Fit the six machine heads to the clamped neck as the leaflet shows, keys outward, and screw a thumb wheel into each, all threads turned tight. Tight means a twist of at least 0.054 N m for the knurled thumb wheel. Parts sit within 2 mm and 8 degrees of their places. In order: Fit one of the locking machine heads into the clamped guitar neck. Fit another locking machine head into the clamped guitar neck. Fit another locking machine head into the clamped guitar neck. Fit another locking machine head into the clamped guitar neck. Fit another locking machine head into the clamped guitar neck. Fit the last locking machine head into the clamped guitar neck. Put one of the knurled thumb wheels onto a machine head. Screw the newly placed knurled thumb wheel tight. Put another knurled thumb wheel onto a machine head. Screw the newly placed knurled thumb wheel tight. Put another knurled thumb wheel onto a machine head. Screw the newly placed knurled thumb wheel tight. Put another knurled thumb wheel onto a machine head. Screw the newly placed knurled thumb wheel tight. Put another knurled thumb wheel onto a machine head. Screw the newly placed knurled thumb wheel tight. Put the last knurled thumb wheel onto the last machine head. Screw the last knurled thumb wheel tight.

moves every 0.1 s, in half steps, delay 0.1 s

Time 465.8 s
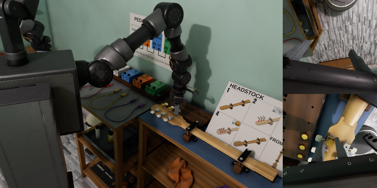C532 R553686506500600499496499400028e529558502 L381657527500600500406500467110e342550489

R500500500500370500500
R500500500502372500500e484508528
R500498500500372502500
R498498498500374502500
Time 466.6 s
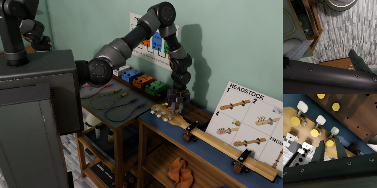C532 R553686506501600499598500519028e523561512 L381657527500600500406500467110e342550489

R500500498500372502500e486514524
R500498500500374502500
R500498498500372500495e484516524
R498500500500372500500
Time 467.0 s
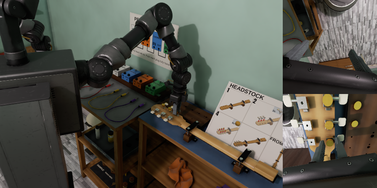C532 R553686506500600499547501588028e520563517 L381657527500600500406500467110e342550489

R500500498500380500500e487518520
R500500500500420502495
R500500500500468502500
R498500500500494500495
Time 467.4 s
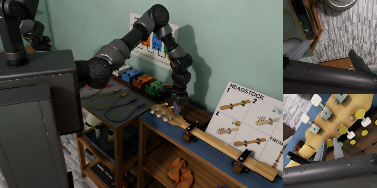C532 R553686506500600499481501598019e518566521 L380657527500600500406500467110e342550489

hold
hold
R500500500
hold
hold
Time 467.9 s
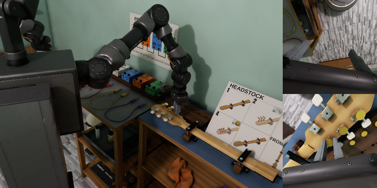C532 R553686506500600499480501598018e517566521 L380657527500600500406500467110e342550489

R500500500500550500500
R500500500500600500500e512488484
R500500500502624500500
R500500498500628498500e515486478
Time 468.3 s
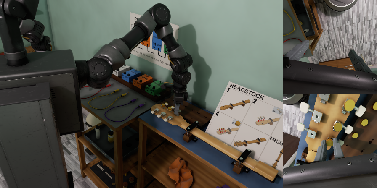C532 R553686506500600499523501597018e519565519 L380657527500600500406500467110e342550489

R498500498500628500500
R498500498500628500500e513488480
R498500498500630500500
R498500498500628500500
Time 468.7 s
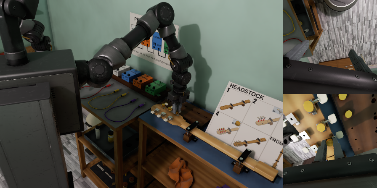C532 R553686506500600500590500543018e522562514 L381657527500600500406500467110e342550489

R498502498500630500500e516490476
R498502498500628500500
R498502498498628500500
R498502498498628500500e513490478
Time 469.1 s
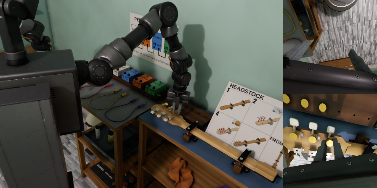C532 R553686506500600500590500456018e525560509 L380657527500600500406500467110e342550489

R498502498500630500500
R498502498500628500500e515496478
R498502498500628500500
R498502498500626500500
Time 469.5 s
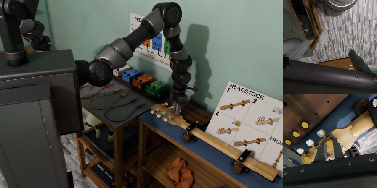C532 R553686506500600500522500402018e528558504 L381657527500600500406500467110e342550489

R498502500500630500500e516498476
R498502500500630502500
R498502500500630502500
R498502500500628500500e513500478
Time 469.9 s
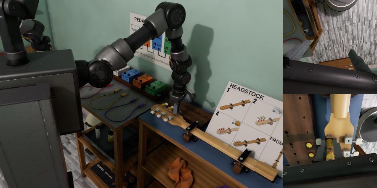C532 R553686506500600500437500422018e531557499 L381657527500600500406500467110e342550489

R498502500500628500500
R498502500500626500500
R498502500500628502500e516504476
R498502500500620502500
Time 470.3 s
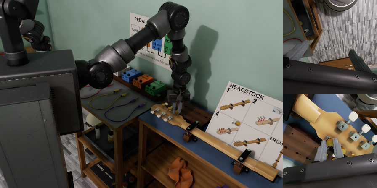C532 R553686506501600500400501500018e534557493 L380657527500600500406500467110e342550489

R498502500500580500500
R500502500500534500500
hold
hold
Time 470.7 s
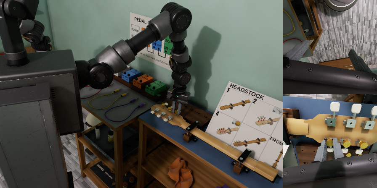C532 R553686506500600500411500546018e536557490 L380657527500600500406500467110e342550489

hold
R500502500500498500510
hold
hold
R500500500
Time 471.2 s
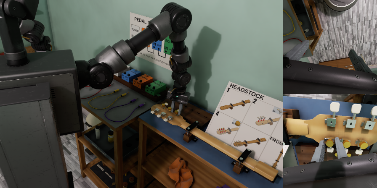C532 R553687506500600499411500545028e536557490 L380657527500600500406500467110e342550489

R500498500500474500500
R500498500500426500500e491500517
R500498500500388500500
R500500500500372500500e484498528
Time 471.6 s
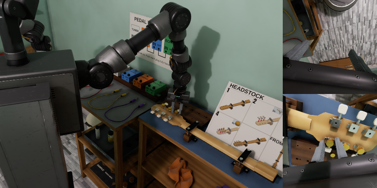C532 R553687506500600499401500514028e535557492 L381657527500600500406500467110e342550489

R500500500500372500500
R500498500500372500500e484500528
R498498500500372502500
R498500500500372502500e484502526
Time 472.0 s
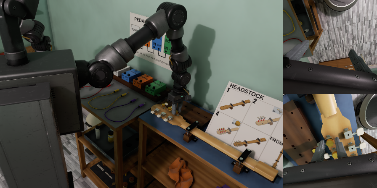C532 R553686506500600499427500432028e532557497 L381657527500600500406500467110e342550489

R500500500502372502500
R500498500502372500500e484504526
R500498500500372500500
R500500500500372500500
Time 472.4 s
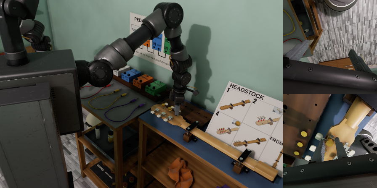C532 R553686506500600500508500400028e529558502 L381657527500600500406500467110e342550489

R500500500500370500500e484508526
R500500498500372500500
R498498498500374500500e482510528
R498498500500374502500
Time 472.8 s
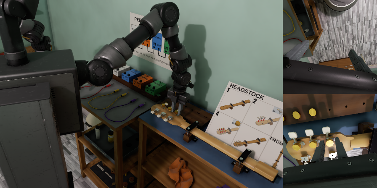C532 R553687506500600499583499444028e526559507 L381657527500600500406500467110e342550489

R500498500500372500500
R500500500500372500500e486512524
R500500498500370502500
R500500500500372502500e484516526
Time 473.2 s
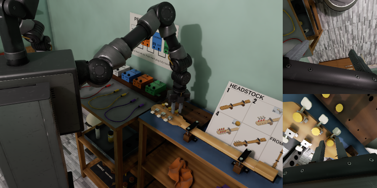C532 R553686506500600499596500530028e523561512 L381657527500600500406500467110e342550489

R500500500500372502500
R498498500500372500500
R500498500502372500495e487516522
R500500498500372502500
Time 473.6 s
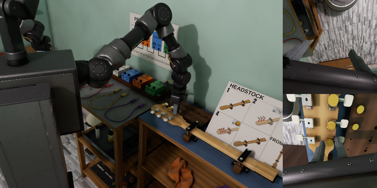C532 R553686506500600500536500593028e520564517 L381657527500600500406500467110e342550489

R500500498500400500500
R498500500500448500495
hold
R500498500500498500495
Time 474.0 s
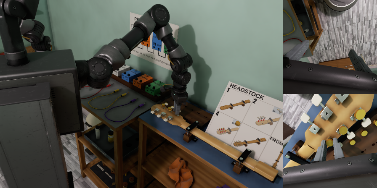C532 R553686506500600500480500598019e518566520 L381657527500600500406500467110e342550489

hold
hold
R498500500
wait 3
R500500500500550500500e505496493
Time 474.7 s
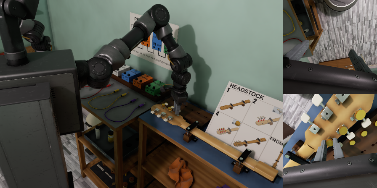C532 R553686506500600500480500598018e518566520 L381657527500600500406500467110e342550489

R500500500500600500500
R500500500500624500500e515486478
R500500498500628500500
R498500498500628500500e515486478
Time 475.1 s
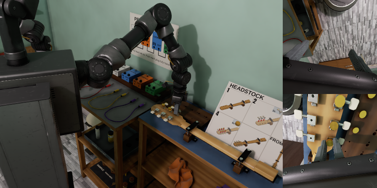C532 R553686506500600499544501590018e520564518 L381657527500600500406500467110e342550489

R498500498500630498500
R498500498500628498500e513488480
R498500500500628500500
R500500500500626500500e516490476
